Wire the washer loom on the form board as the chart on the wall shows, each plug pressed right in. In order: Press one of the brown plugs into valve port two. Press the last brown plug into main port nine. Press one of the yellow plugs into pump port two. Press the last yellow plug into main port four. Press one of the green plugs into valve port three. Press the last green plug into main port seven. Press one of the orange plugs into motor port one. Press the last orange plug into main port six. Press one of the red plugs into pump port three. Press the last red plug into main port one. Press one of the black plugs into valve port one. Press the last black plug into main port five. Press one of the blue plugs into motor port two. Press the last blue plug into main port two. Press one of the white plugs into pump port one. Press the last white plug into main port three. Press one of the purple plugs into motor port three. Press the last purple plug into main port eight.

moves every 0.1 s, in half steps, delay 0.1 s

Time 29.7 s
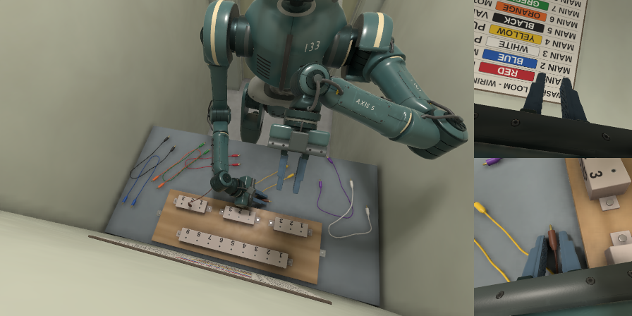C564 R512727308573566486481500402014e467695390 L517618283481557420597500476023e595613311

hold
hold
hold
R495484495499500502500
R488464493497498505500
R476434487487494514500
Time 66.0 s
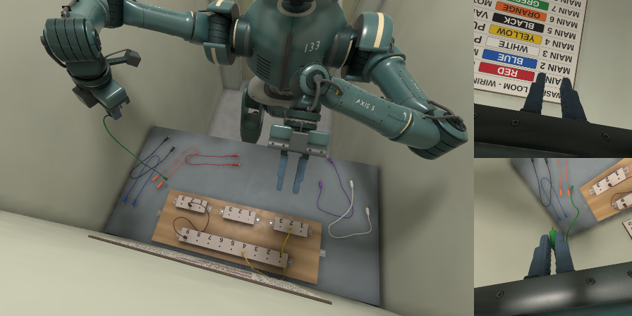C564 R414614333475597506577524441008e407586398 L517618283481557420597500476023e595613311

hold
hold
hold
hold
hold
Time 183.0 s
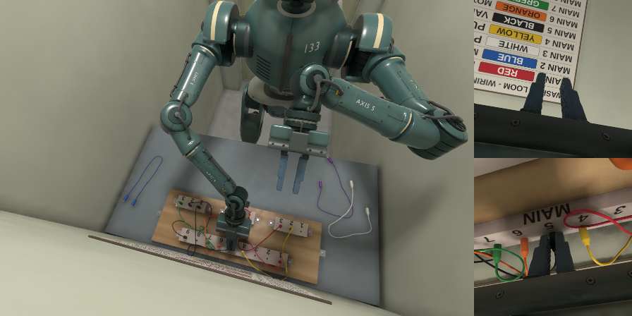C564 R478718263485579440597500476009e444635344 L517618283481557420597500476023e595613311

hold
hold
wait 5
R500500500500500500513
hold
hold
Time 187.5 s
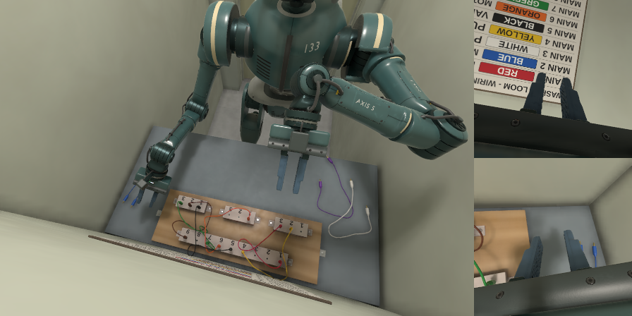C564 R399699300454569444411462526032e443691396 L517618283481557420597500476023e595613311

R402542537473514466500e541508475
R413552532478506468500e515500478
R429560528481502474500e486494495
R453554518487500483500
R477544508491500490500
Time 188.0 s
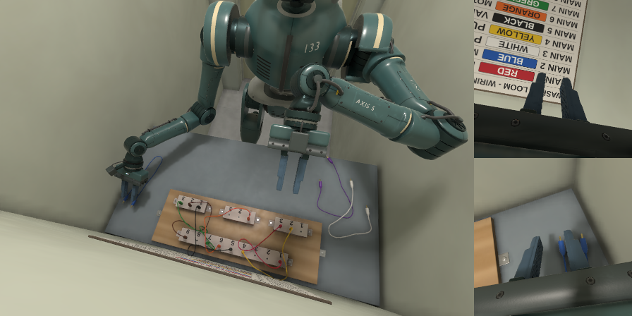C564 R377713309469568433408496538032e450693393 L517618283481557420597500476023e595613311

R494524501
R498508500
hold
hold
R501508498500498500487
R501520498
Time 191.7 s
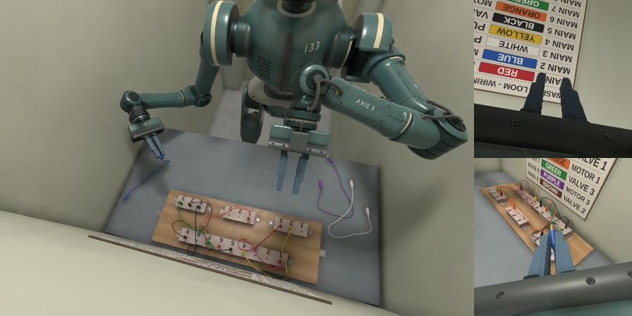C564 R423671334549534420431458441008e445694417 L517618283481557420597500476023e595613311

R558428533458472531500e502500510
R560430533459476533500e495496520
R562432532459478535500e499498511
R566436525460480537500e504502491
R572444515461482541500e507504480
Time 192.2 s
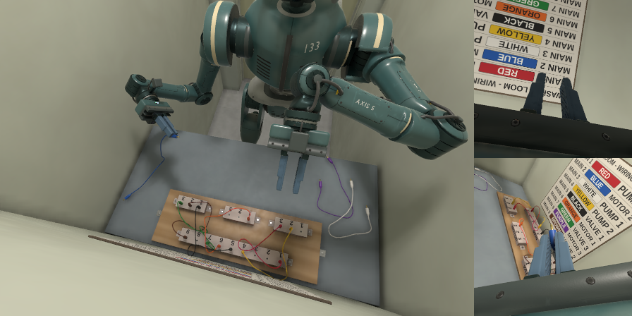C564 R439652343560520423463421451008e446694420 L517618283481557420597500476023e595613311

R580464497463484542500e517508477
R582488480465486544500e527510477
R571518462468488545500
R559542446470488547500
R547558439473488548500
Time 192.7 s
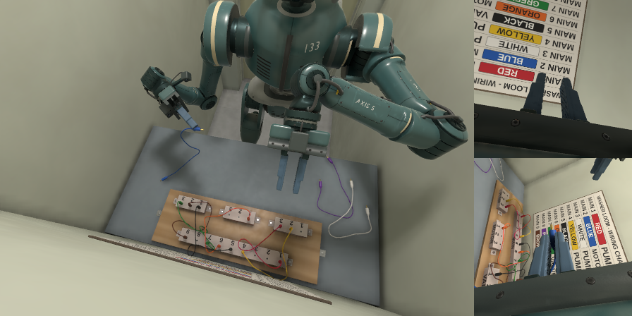C564 R459646340564520425505402479008e451696414 L517618283481557420597500476023e595613311

R536566439475488549500
R530572439478488553500
R528572437481488554500
R528572437482488554500e499500488
R526574438485488555500e496498483
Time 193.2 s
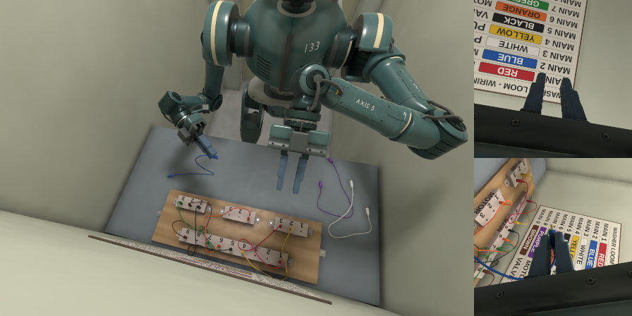C564 R470662324561532427550414505008e456697413 L517618283481557420597500476023e595613311

R525574436487486555500
R525574436491486556500
R525576436493486555500
R525578436496484557500
R526582438499484556500
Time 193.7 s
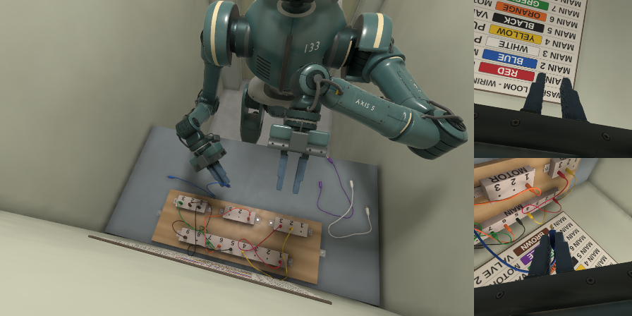C564 R478681307550552430584451523008e453696406 L517618283481557420597500476023e595613311

R524588438501484555500
R519592446503484553500
R516590455503486547500e511492462
R509576471503492530500
R503558487503496514500
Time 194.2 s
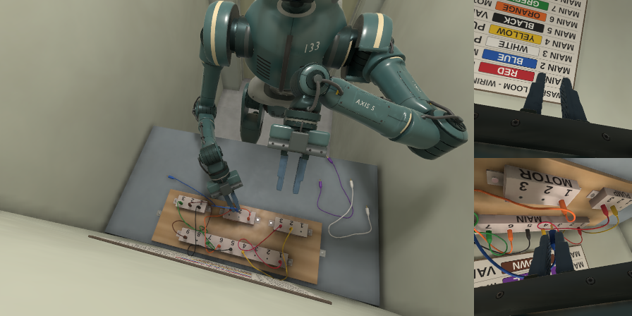C564 R484704292530572437593494538008e452694394 L517618283481557420597500476023e595613311

R500534498501500506500
hold
R500502500
hold
hold
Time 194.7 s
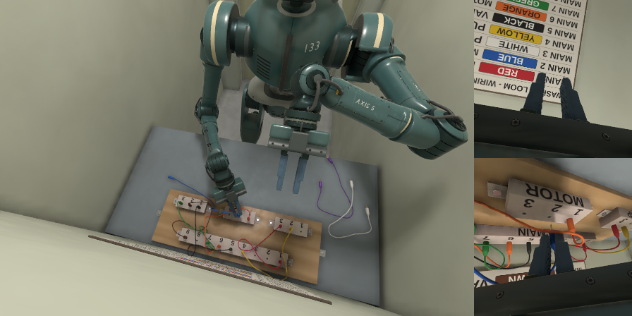C564 R485712290526574438592500539008e454694394 L517618283481557420597500476023e595613311

hold
hold
hold
hold
hold
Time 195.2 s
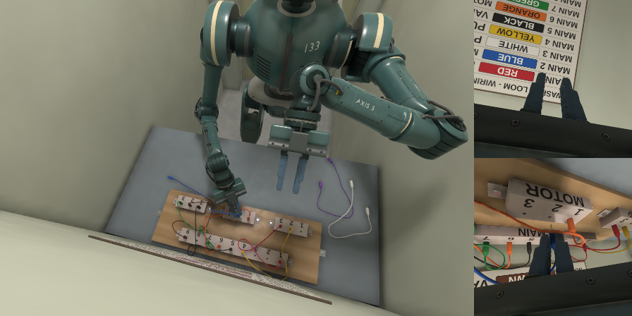C564 R485712290526574438592500539008e454694394 L517618283481557420597500476023e595613311

hold
hold
hold
hold
hold
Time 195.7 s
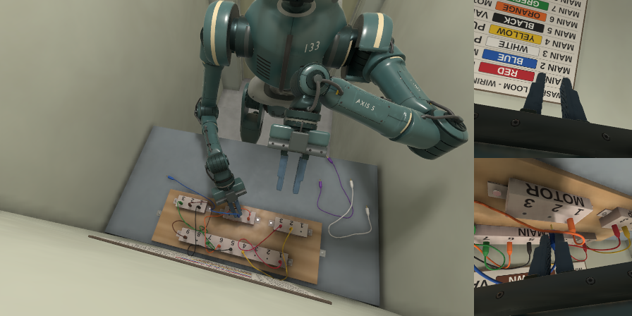C564 R485712290526574438592500539008e454694394 L517618283481557420597500476023e595613311

hold
hold
hold
hold
hold
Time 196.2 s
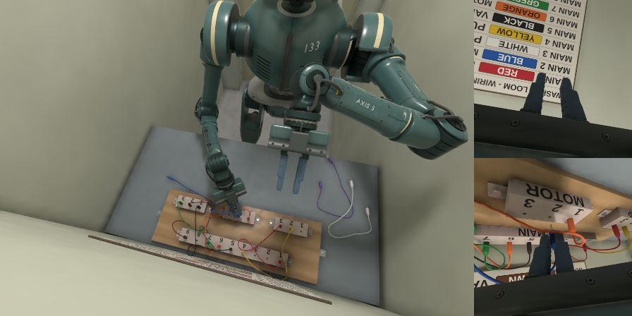C564 R485712290526574438592500539008e454694394 L517618283481557420597500476023e595613311

hold
hold
hold
hold
hold
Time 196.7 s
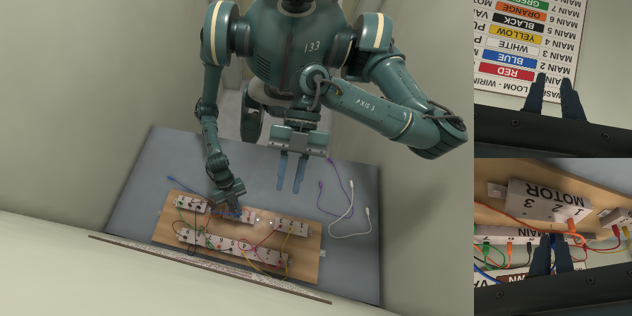C564 R485712290526574438592500539008e454694394 L517618283481557420597500476023e595613311

hold
hold
hold
hold
hold
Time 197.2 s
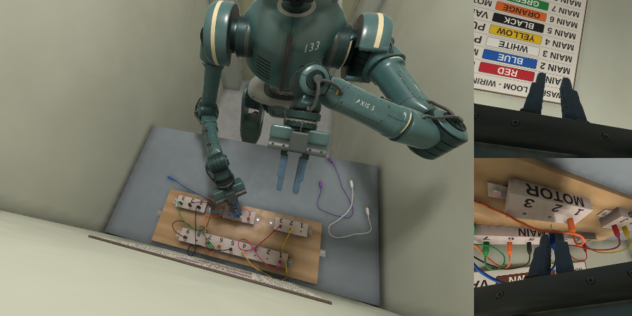C564 R485712290526574438592500539008e454694394 L517618283481557420597500476023e595613311

hold
hold
hold
R499506502502500500500
R497512505
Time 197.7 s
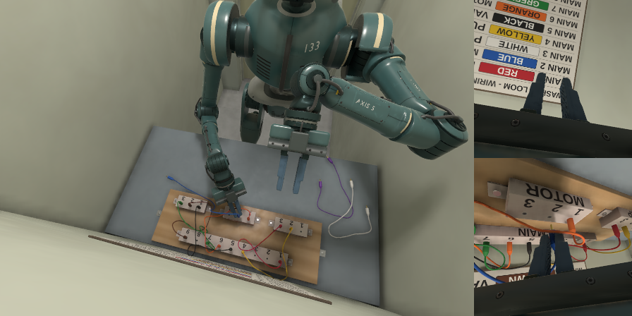C564 R485712290526574438592500539008e454694394 L517618283481557420597500476023e595613311

R497514505
R499514502
R500510498
R501508496
R501508498502500501500
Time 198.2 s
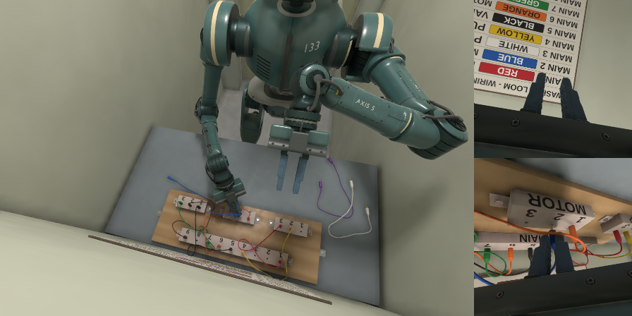C564 R485715291526575439592500539008e454694395 L517618283481557420597500476023e595613311

R500512500
R500518502504500501500
R499524502
R499520502
hold
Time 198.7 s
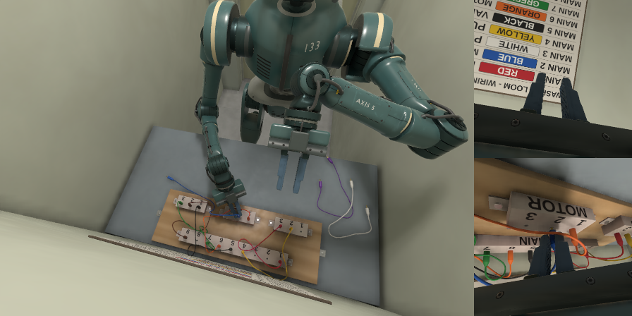C564 R485716291526575439592500539008e454694395 L517618284481557420597500476023e595613311

hold
hold
hold
hold
R497528505507500502500
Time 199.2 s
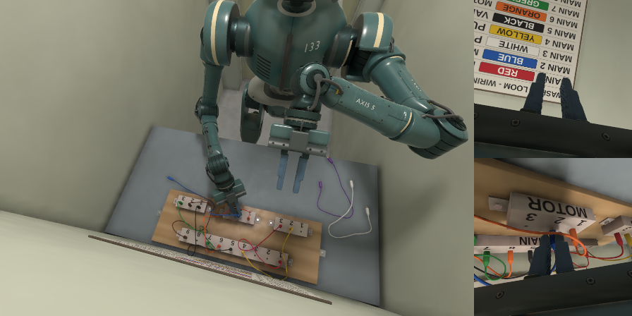C564 R485716291526575439592500539008e454694395 L517618284481557420597500476023e595613311

R497536505509500502500
R498544507511500503500
R496548509513500503500
R496548509514500505500
R494554510516500504500
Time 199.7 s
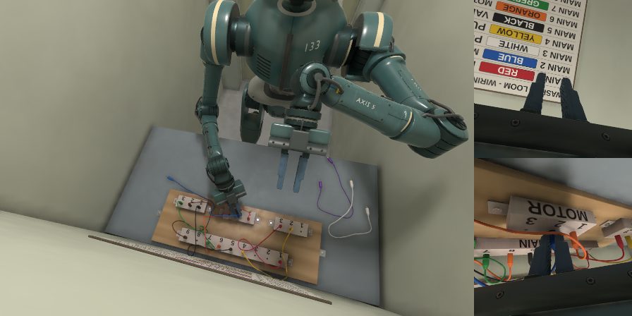C564 R485717291526575439592499539007e454694395 L517618284481557420597500476023e595613311

hold
R494554510
hold
hold
R496540507511500503500
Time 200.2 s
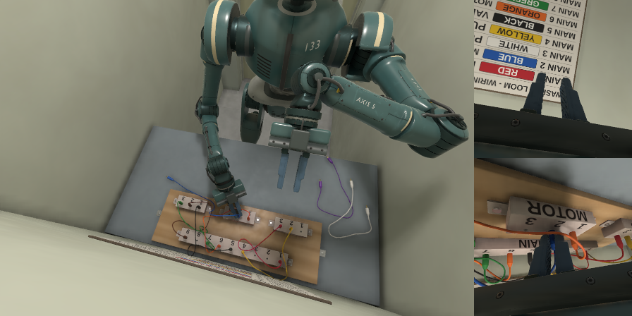C564 R485717291526575439592499539008e454694395 L517618284480557420597500476023e595613311

R497528505509500502500
R497518503506500500500
R498510500502500501500
R498502500500500500500
R498496499
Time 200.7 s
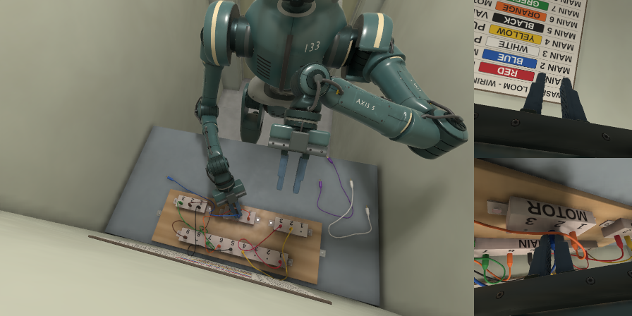C564 R485717291526575439592499539007e454694395 L517618283481557420597500476023e595613311

R500496498498500500500
hold
hold
hold
Re485494498
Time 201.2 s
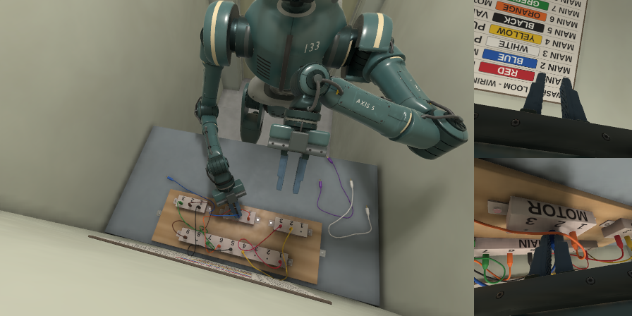C564 R485717291526575439592500539007e454694395 L517618283481557420597500476023e595613311

R500494498e452482491
Re428470485
Re425462480
Re429456479
Re434452475
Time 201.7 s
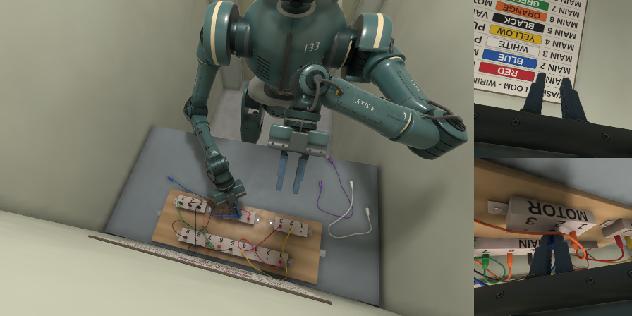C564 R485717291526575439592500539007e441689392 L517618283481557420597500476023e595613311

Re442450473
Re448448472
Re452444471
Re457444469
Re464444470
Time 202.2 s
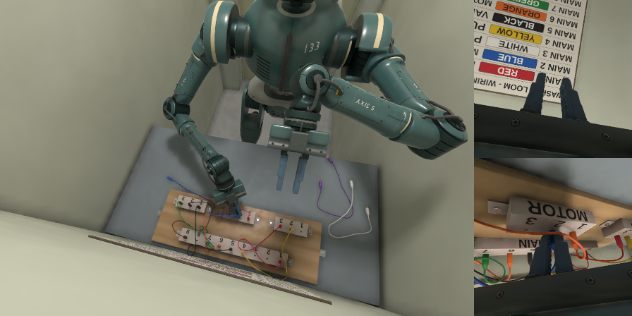C564 R485717291526575439592500539007e426675385 L517618283481557420597500476023e595613311

Re470446470
Re476446469
Re480444468
Re484444469
R500494498498502500500e488446470
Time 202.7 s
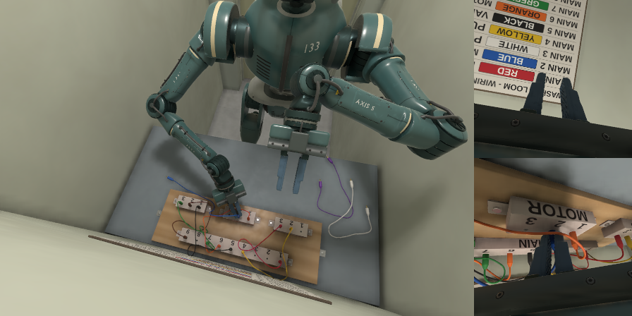C564 R485717291526575439592499539007e419661377 L517618283481557420597500476023e595613311

Re493464481
R498494499
hold
hold
R500500500500500500500
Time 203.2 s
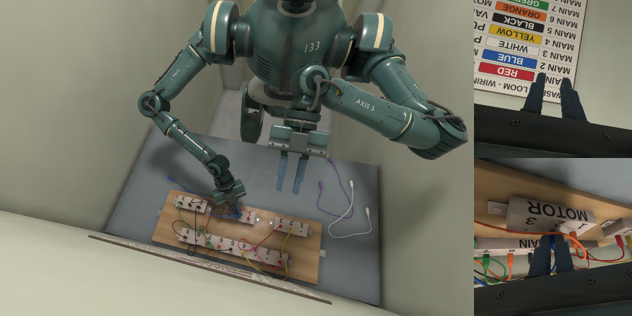C564 R485718291526575439592499539008e417653372 L517618283481557420597500476023e595613311

hold
hold
hold
hold
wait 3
R500500500500500500513
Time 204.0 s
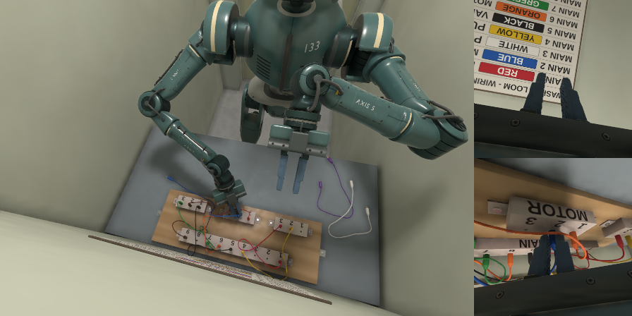C564 R485717291526575439592499539009e417653372 L517618283481557420597500476023e595613311

hold
hold
hold
hold
R496488507498500500500
R492470516
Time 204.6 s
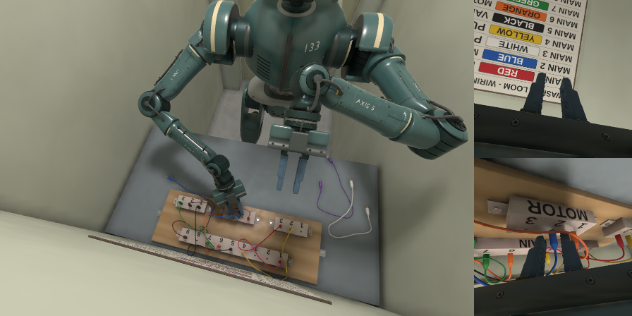C564 R485717291526575439592499539022e417653372 L517618283481557420597500476023e595613311

R479452530503500503500
R465440544511498510510
R445438553519496518500
R430444557529494526500
R419454555537492532500
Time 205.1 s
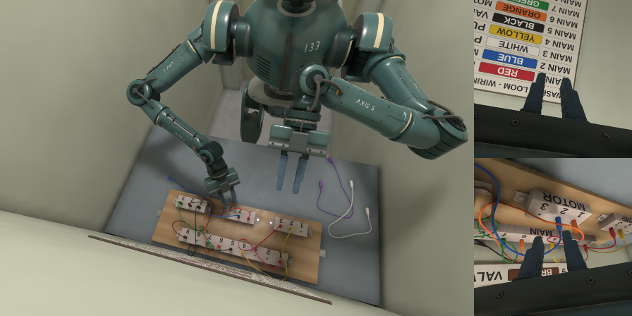C564 R477705300521580444592504540032e409643378 L517618283481557420597500476023e595613311

R414462552539492534500e485436506
R413472548542492535500e493446498
R415480546542490535500e499460494
R416490544543490533500e502472491
R417498541545492530500
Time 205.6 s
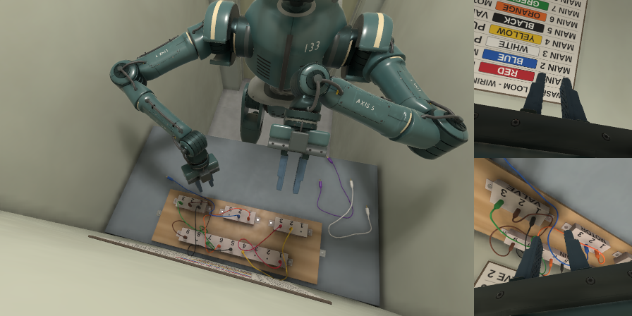C564 R457696312500596472586514549032e405628380 L517618283481557420597500476023e595613311

R417506541545492530500
R419512541545490530500
R419520541544490528500
R419528541544492528500
R419538541544492528500e518508471
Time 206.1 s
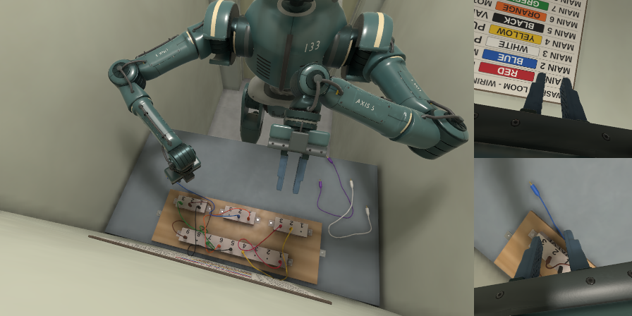C564 R435696323473596510577515562032e407626376 L517618283481557420597500476023e595612311

R419544539546492526500
R428552532541494523500
R439566530538494519500
R460564520529496516500
R482550509517496510500
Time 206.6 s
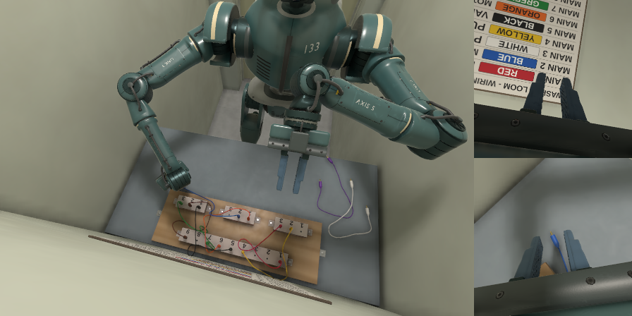C564 R413710334450574545570503572032e413632368 L517618283481557420597500476023e595613311

R494530501510498506500
hold
hold
R500500500
R500500500498500500491
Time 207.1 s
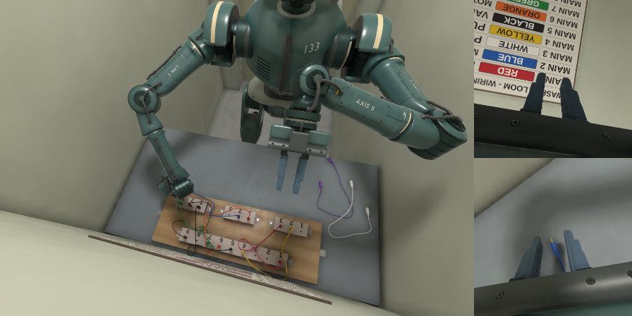C564 R410717335446567551568500573032e417638364 L517618283481557420597500476023e595613311

R500508498
R501516498
R501528498
R501536496
R501536496
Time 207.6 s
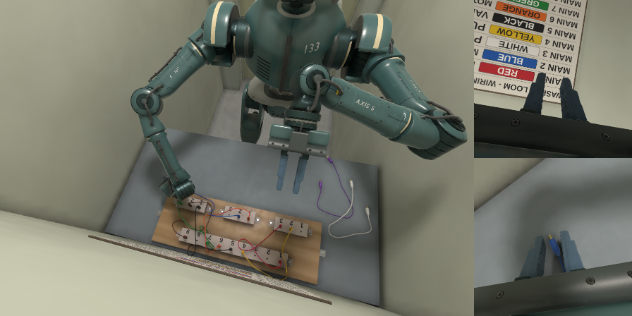C564 R411722335446567551569500573023e418640364 L517618283481557420597500476023e595613311

R501530498
R500520500
R500514500
R500508500
R500506500500500498477
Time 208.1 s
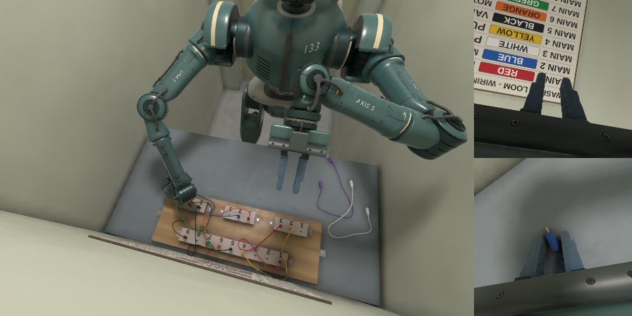C564 R411727334445566551569500573023e421644362 L517618283481557420597500476023e595613311

hold
hold
hold
hold
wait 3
R505488495498498499500
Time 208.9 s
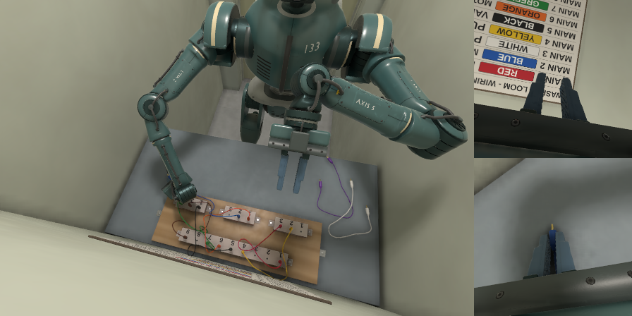C564 R411727334446567551569500573010e421644362 L517618283481557420597500476023e595613311

R515466486493498498500e491470498
R527438477482498494500
R542422469471496491500
R553416456462496487500
R565416445455496486500
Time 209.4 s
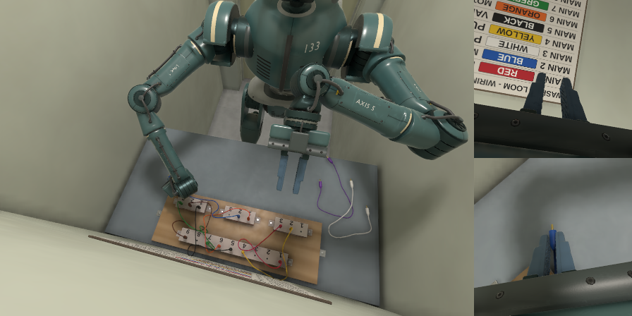C564 R417716330448575541567506574010e416635365 L517618283481557420597500476023e595613311

R575424438449498486500
R581434435447500484500
R584446432446504482500e498478500
R587456427446506482500e506482490
R592466423448508482500
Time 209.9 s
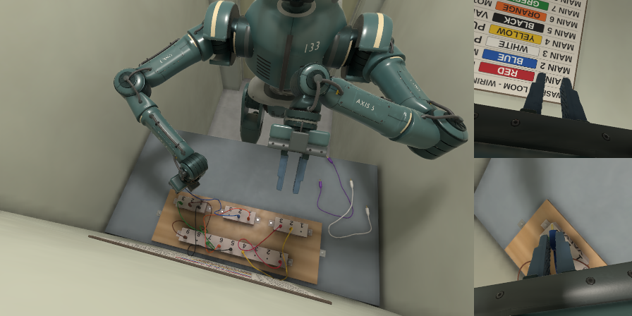C564 R437697313459591500569531566010e412626368 L517618283481557420597500476023e595612311

R594472423450512481500
R594478423452516479500
R598482420451520477500
R598486420455522476500
R600492420461524475500e556522453
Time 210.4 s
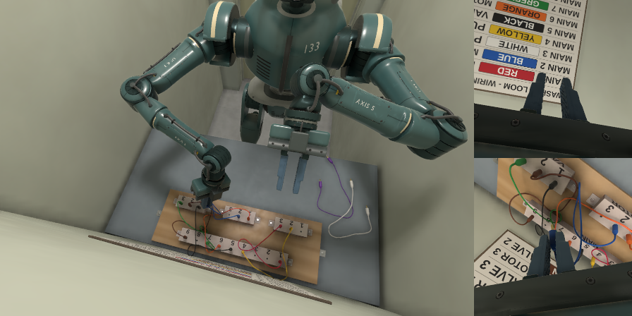C564 R462690292473588462583542538010e419628360 L517618283481557420597500476023e595613311

R599498418464528472500e570528450
R598502420469528473500e579534452
R596510423472528472500e584536456
R594518423476528471500e593538460
R589536426481528472500e601540467
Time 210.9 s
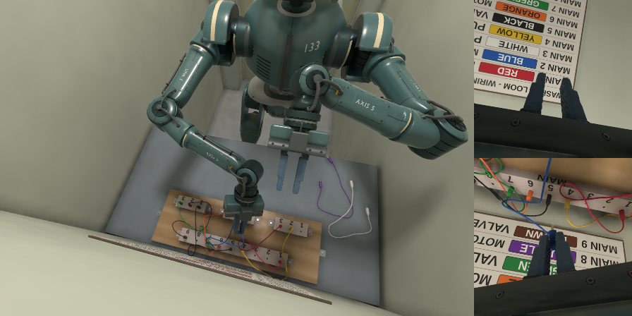C564 R489689271481579441597526504010e439636347 L517618283481557420597500476023e595612311

R582554432485528475500
R561572448488524478500
R539584468491520482500
R518578483495514487500
R505558495
